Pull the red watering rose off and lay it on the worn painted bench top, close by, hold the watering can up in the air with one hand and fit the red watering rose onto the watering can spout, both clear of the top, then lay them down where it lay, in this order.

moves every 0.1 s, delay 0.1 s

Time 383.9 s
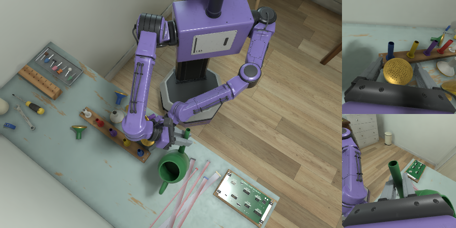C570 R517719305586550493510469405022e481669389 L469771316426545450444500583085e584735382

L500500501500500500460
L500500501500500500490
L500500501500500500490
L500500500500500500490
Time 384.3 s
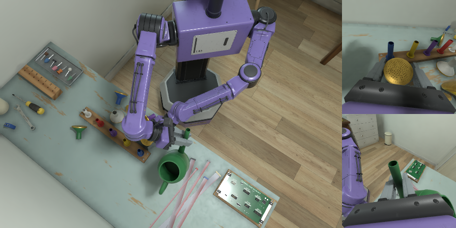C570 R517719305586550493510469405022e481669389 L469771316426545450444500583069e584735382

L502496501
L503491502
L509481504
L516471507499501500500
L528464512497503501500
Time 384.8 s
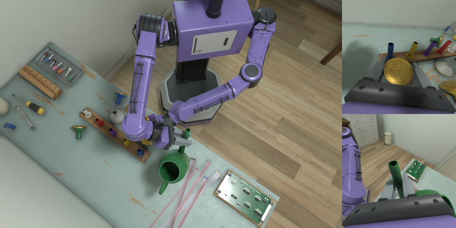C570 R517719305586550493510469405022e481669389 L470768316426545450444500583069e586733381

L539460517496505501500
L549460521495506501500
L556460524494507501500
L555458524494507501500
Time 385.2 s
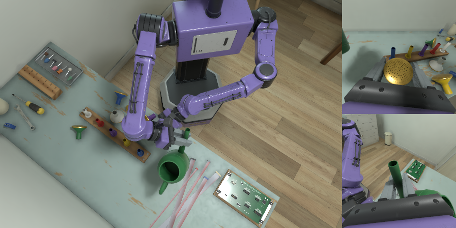C570 R517719305587550493510469405022e481669389 L481757321424543451447503585069e600727378

L552452522494508501500
L544445519494508501500
L537439516494508501500e543468515
L531434514494507501500
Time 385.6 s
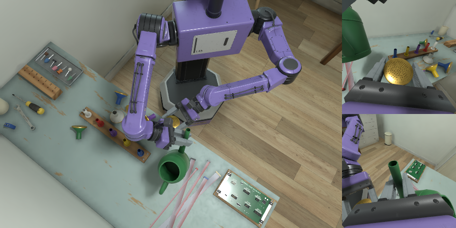C570 R517719305586550493510469405022e481669389 L499740328419538455455509589069e624716382

L528431513494507501500
L527430510493507501500
L525429508493508502500
L521428501493508502500
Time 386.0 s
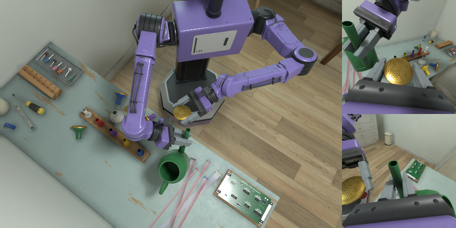C570 R517719305586550493510469405022e481669389 L507722332416535458460514591069e631709385

L516428494493508502500
L510429485493508501500
R500500500 L505432479493508501500
L501442471494507502500
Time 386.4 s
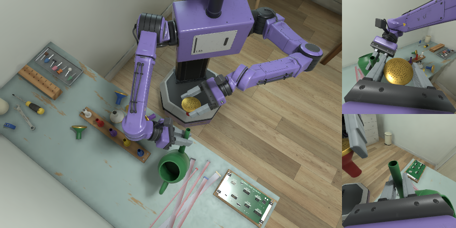C570 R517719305586550493510469405022e482669389 L513697330412530463469521593069e631706387

L497456464494506502500
L495476463495505502500
L494495468
L495506478497502501500
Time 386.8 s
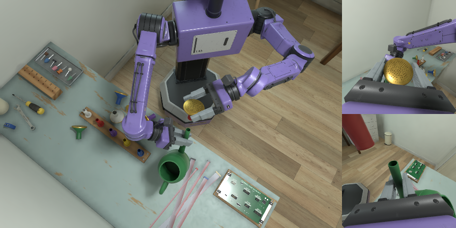C570 R517719305586550493509469405022e482669389 L512684321409527468475526593069e622705384

L497509488
hold
L500503499
hold
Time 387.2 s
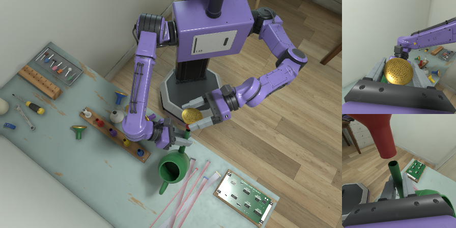C570 R517719305586550493510469405022e482669389 L511685315409526469476528593069e618708382

hold
hold
hold
L500501500
L500504498501500500500
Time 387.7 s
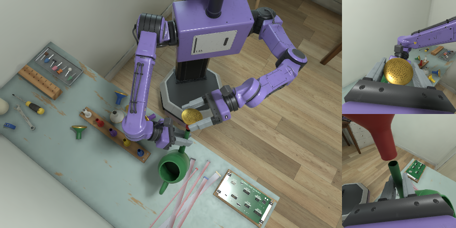C570 R517719305586550493510469405022e482669389 L511686315409526469476528593069e618708382

L499508496
L499511495
L498511496
L499510497
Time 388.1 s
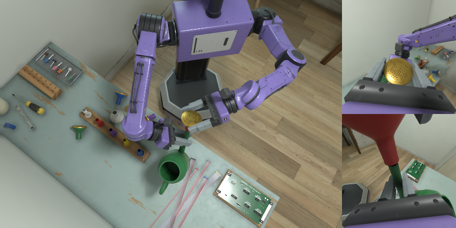C570 R517719305586550493510469405022e482669389 L511689313409526469476527593069e617710382

hold
L500504499
hold
hold
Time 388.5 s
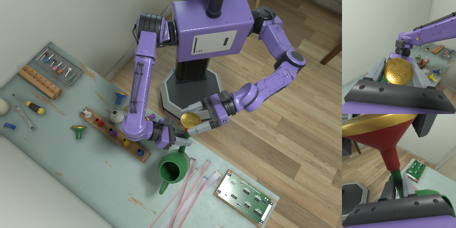C570 R517719305586550493510469405022e482669389 L511690313409526469476527593069e617711381

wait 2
L500502500
L499506499
L499511497
L498516495
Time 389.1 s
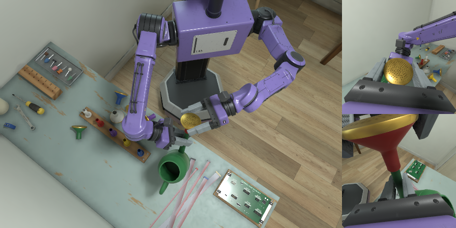C570 R517719305586550493510469405022e482669389 L510691313409526469476527593069e617711381

L498520493
L497522493
L497522493
L497522493
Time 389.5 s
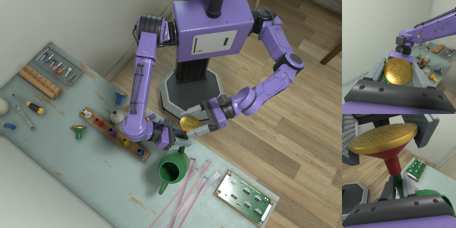C570 R517720305586550493509470405022e482669389 L510696311408525469476527593069e617714381

L498517494
hold
hold
hold
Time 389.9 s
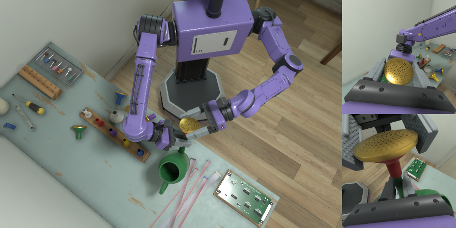C570 R517721305586551493509470405022e482669389 L510697311408524469476527593069e617715380

hold
L499510497
L499507498
L500501500
L500495502
L501492503
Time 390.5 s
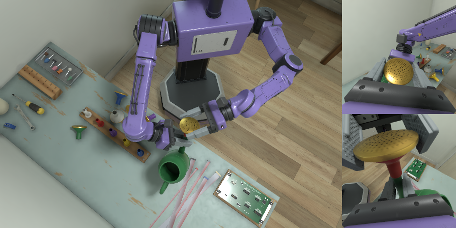C570 R517720305586550493510470405022e482669389 L510696311408525469476528593069e617715380

L501491504
L501493504
hold
hold
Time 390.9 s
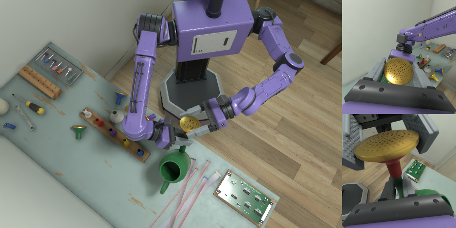C570 R517718305586550493510469405022e482668390 L510694311409526469476528593069e617713381

hold
L500500500500500500500
hold
hold
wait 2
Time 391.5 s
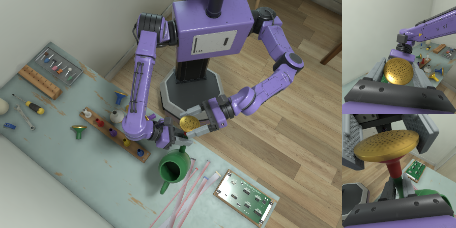C570 R517718305586550493510469405022e482668390 L510694311409526469476528593069e617713381

hold
L500500501
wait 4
L501499500500500500526
hold
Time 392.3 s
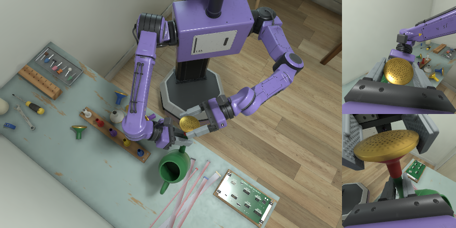C570 R517719305586550493510469405022e482668389 L510695311409526469476528593069e617713381

hold
hold
L501498502
L506492505501500500500
R499500500 L512483510
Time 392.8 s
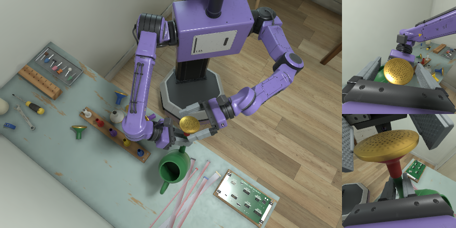C570 R517719305586550493510469405022e482669389 L510694311409526469476528593094e617713381

R495503499498502501500 L522472515
R489508498497505503500 L528464519
R479516495495510506500 L531461520
R470524493493514508500 L528464519
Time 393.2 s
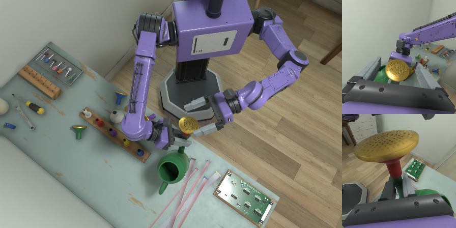C570 R516720305586550491508468405022e482668390 L515688315409526469476527593094e622710382

R461530490492518510500e516495508 L520474514
R456534488491520512500e519497506 L512485508
R453536486490521513500e520499503
R452537485490521513500e518502499 L502497501
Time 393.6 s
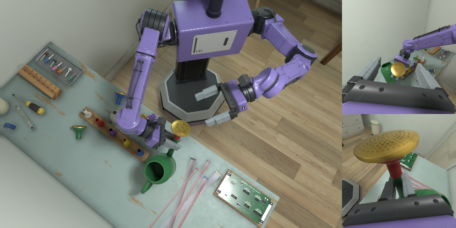C570 R505728302578556472495461408022e485667392 L523678320409526469476527593094e627706385

R450538483490521513500e515504494
R450539482490521512500e513507489
R451541481490521512500
R456542482491520512500
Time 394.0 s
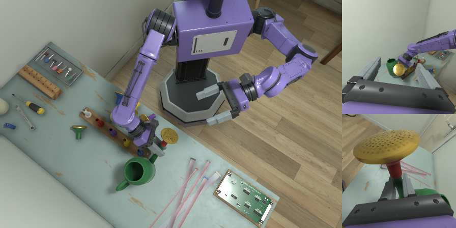C570 R490740297561561450481450416022e490668391 L523677320409526469476527593094e627706385

R465543485492517510500
R475542489494513508500e506515482
R486536493496509505500
R494529497
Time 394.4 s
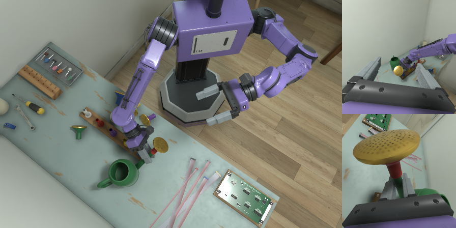C570 R478753291543562434472440425022e492672385 L523677320409526469476527593094e627706385

R499519499
R500511500
hold
hold
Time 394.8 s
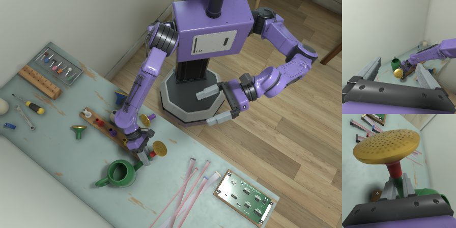C570 R476761290539561431471437428022e492675382 L523677320409526469476527593094e627706385

hold
R500501500501500499534
hold
hold
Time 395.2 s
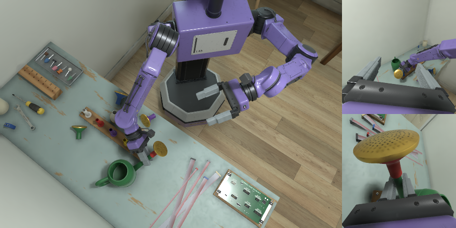C570 R476762290539562431471438427048e492675382 L523677320409526469476527593094e627706385

hold
hold
R499497503
R496493508
R490483517
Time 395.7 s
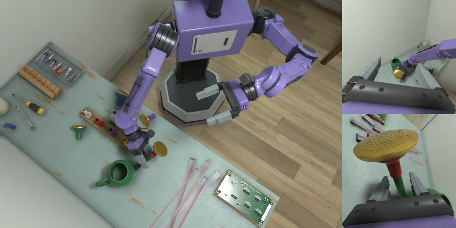C570 R476762290539562432470438427056e492675382 L523677320409526469476527593094e627706385

R485473527
R481462534e502477532
R479453539e504475538
R479449538e506477540
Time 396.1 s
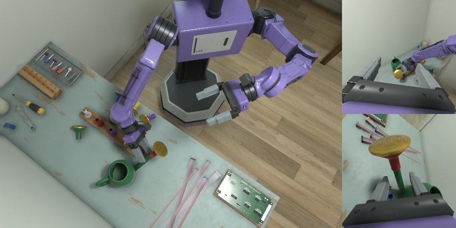C570 R472755297539562431470438427056e491670388 L523677320409526469476527593094e627706385

R481450536
R485461528
R490473519
R494486510
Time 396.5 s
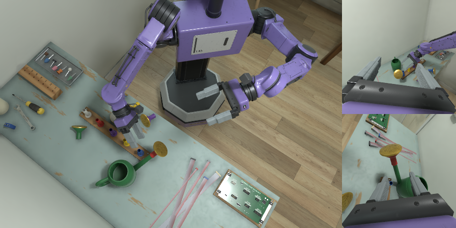C570 R466739308539561431470438428056e493663400 L523677320409526469476527593094e627706385

hold
hold
R500499500
hold
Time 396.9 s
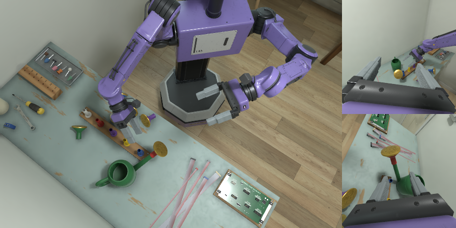C570 R464736311539562432470438427056e493662403 L523677320409526469476527593094e627706385

hold
hold
hold
hold
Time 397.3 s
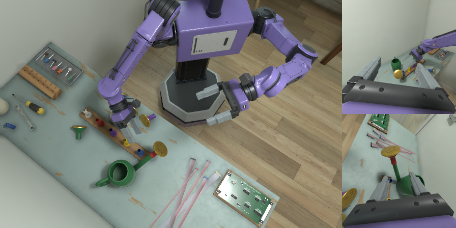C570 R465736311539562432470438427056e493662403 L523677320409526469476527593094e627706385

hold
hold
hold
hold
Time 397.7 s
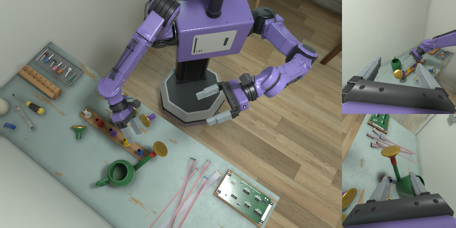C570 R465736311539562432470438427056e493662403 L523677320409526469476527593094e627706385

done
